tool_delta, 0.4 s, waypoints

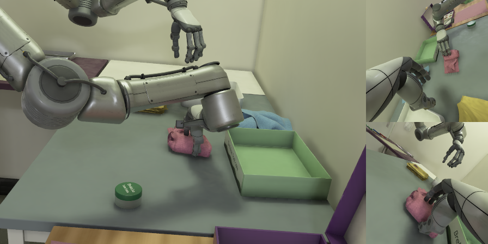R 60 436 988, -7 93 37, -17 -37 91, 56, tips 13 14 134, 25 86 135, 6 87 135, -11 87 131. L 22 275 1278, 0 100 0, -65 0 76, 48, tips 13 -18 134, 25 -82 136, 7 -83 135, -11 -83 131. Base. Camera 467, 3 36 93, 100 -8 0

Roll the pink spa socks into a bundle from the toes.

R500502505500500500486t501507500i500492500m500492500r500492500 L500500500500500499499t500500500i500501500m500499500r500500500 B500500500
